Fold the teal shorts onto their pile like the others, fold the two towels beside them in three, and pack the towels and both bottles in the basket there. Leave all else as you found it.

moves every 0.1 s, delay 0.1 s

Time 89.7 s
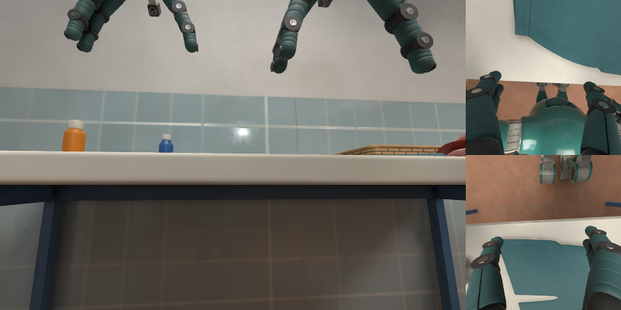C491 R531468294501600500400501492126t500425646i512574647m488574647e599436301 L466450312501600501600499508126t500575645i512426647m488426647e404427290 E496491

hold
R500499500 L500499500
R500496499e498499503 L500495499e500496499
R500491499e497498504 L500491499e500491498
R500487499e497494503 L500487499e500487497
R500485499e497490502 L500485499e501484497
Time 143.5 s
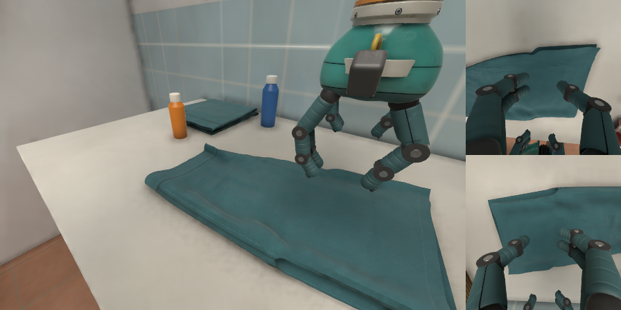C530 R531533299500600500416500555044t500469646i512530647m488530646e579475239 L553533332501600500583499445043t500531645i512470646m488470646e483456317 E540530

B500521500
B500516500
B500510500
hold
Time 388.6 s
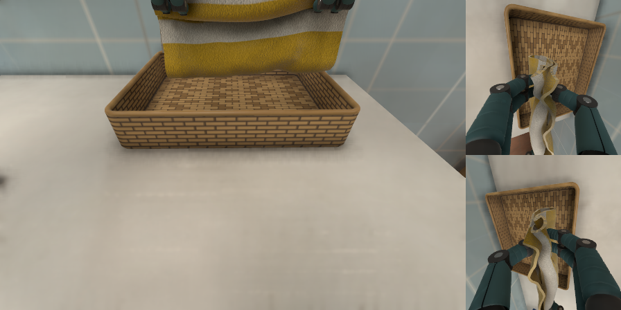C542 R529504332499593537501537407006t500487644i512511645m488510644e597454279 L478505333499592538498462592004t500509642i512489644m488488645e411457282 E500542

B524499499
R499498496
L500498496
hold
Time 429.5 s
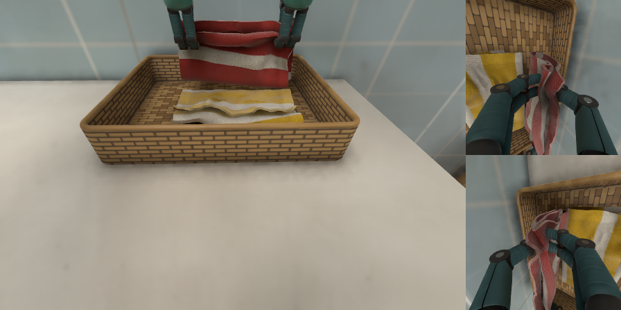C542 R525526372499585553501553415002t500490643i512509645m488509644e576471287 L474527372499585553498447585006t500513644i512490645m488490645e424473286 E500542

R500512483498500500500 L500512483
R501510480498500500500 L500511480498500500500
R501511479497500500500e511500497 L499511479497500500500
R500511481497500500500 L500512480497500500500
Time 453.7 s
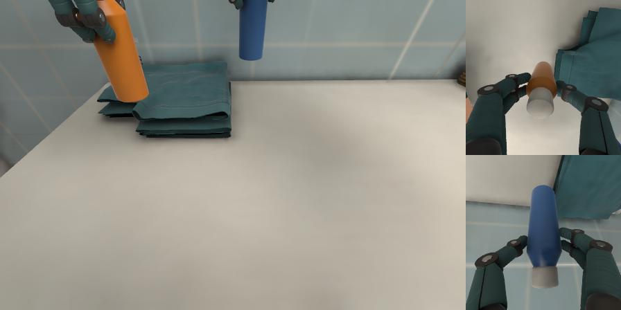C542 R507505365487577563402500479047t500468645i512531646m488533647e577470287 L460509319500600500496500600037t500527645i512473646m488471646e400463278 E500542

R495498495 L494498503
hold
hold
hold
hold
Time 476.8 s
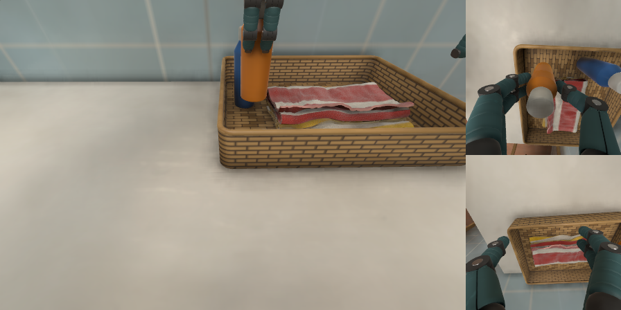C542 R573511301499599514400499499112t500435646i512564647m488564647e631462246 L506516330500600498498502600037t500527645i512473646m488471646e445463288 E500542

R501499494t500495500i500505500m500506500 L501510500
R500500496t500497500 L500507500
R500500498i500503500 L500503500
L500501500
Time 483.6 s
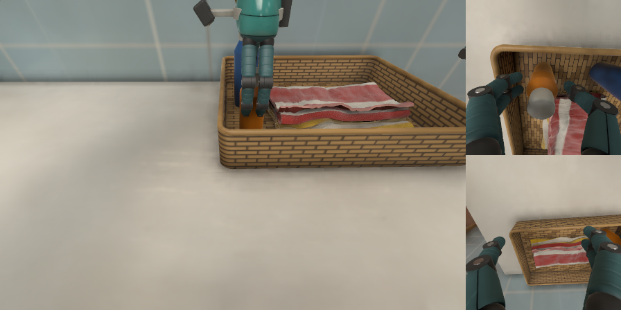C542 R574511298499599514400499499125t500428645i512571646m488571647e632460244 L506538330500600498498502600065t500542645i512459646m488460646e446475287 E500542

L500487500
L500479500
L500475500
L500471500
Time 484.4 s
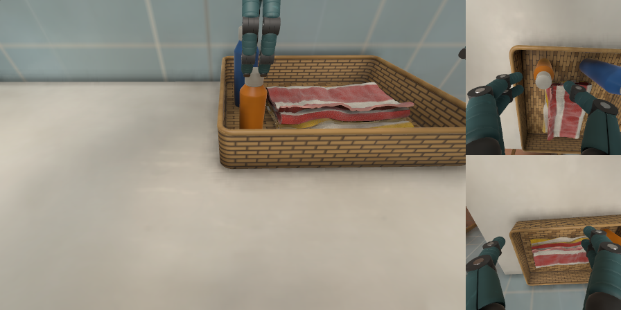C542 R574511298499599514400499499125t500428645i512571646m488571647e632460244 L505520329500600499499501600065t500542645i512459646m488460646e444465288 E500542

L494487494t500504500i500496500m500496500
L493492493t500504500i500496500m500496500
L491493492
L490495491t500504500i500496500m500496500
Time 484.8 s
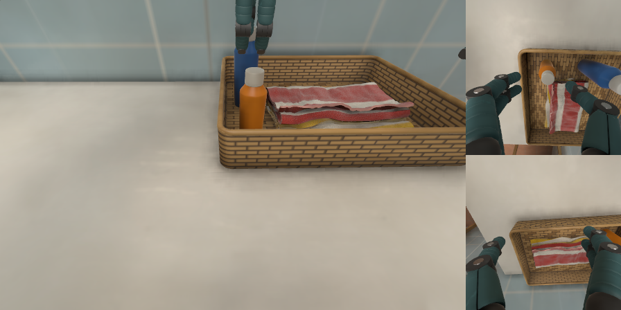C542 R574511298499599514400499499125t500428645i512571646m488571647e632460244 L503513326500600499499501600073t500546645i512455646m488456646e439462289 E500542

L488495491i500496500m500496500
L486496490t500505500i500495500m500495500
L485497489t500503500i500497500
L484498488t500505500i500495500m500495500
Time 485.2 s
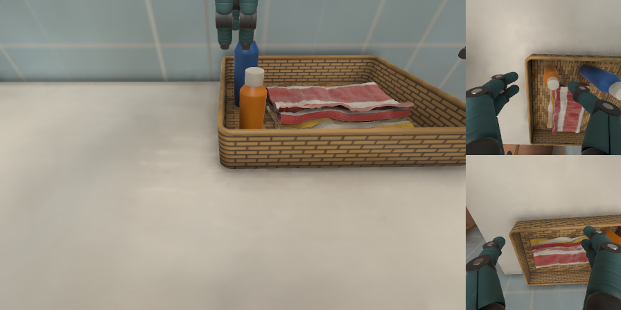C542 R574511298499599514400499499125t500428645i512571646m488571647e632460244 L497511322500600500499500600082t500550645i512451646m488451646e431461288 E500542

L484498488t500503500i500497500m500497500
L483498488t500506500i500494500m500494500
L482499487t500502500i500498500m500498500
L482500487t500506500i500494500m500494500
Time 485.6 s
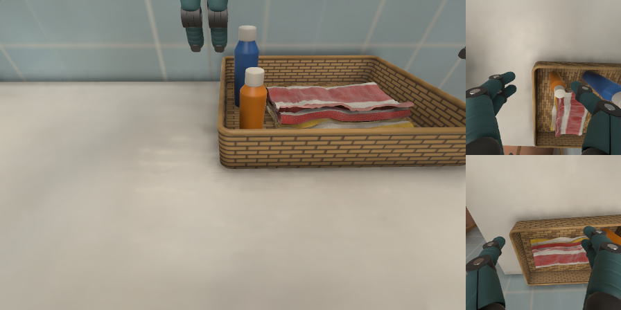C542 R574511298499599514400499499125t500428645i512571646m488571647e632460244 L491510317500600500499500600090t500554645i512447647m488447646e425461287 E500542

L482500487t500502500i500498500m500498500
L482500487t500507500i500493500m500493500
L481501487t500502500i500498500m500498500
L479501486t500506500i500493500m500493500
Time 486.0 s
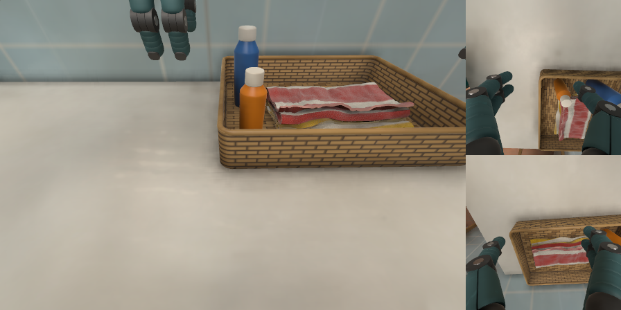C542 R574511298499599514400499499125t500428645i512571646m488571647e632460244 L483510311500600500499500600099t500559646i512443647m488442647e415462285 E500542

L477500485t500502500i500498500m500498500
L476500485t500507500i500493500m500493500
L476501484t500503500i500498500m500498500
L475503484t500506500i500494500m500494500
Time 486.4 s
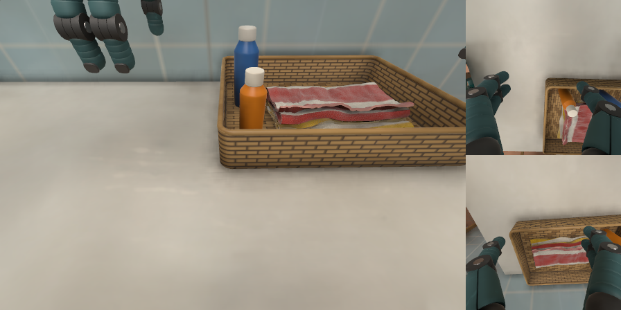C542 R574511298499599514400499499125t500428645i512571646m488571647e632460244 L473510305500600500499500600110t500564646i512437647m488437647e405462280 E500542

L475502485t500502500i500498500m500498500
L479502487499500500500t500504500i500495500m500495500
L485502490
L492501495i500498500m500498500
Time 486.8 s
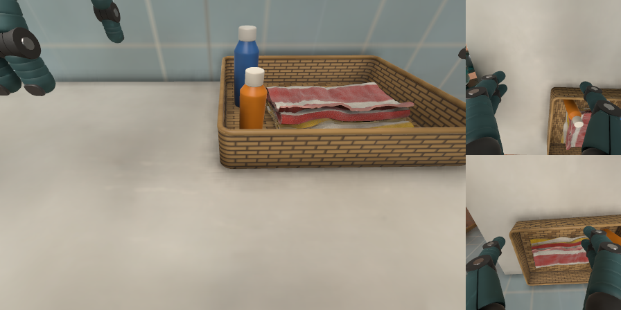C542 R574511298499599514400499499125t500428645i512571646m488571647e632460244 L462511297500600500499500600123t500570646i512431647m488431647e393462273 E500542

hold
L500500500
hold
hold
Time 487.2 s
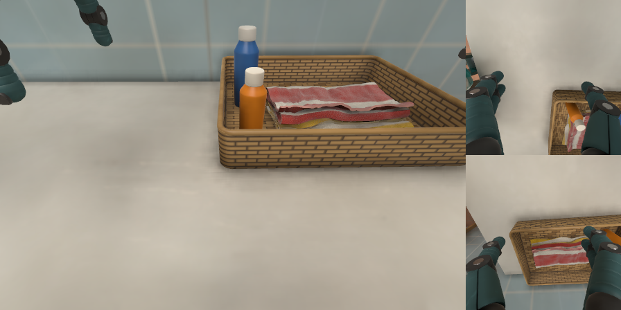C542 R574511298499599514400499499125t500428645i512571646m488571647e632460244 L461511297500600500499500600125t500571646i512429647m488429647e392462273 E500542

hold
hold
hold
hold
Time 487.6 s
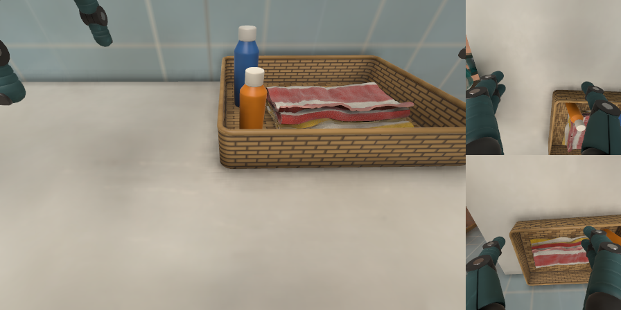C542 R574511298499599514400499499125t500428645i512571646m488571647e632460244 L461511297499600500499500600125t500571646i512430647m488429647e392462273 E500542

hold
hold
hold
hold
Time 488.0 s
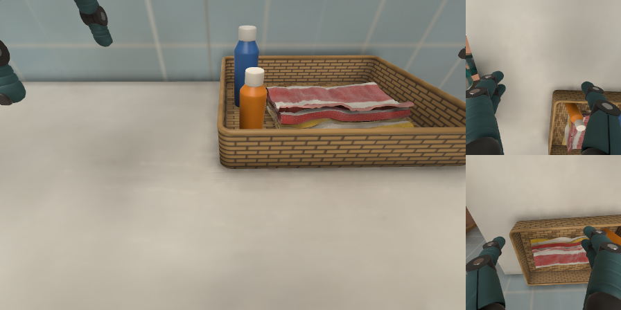C542 R574511298499599514400499499125t500428645i512571646m488571647e632460244 L461511297499600500499500600125t500571646i512430647m488429647e392462273 E500542

done
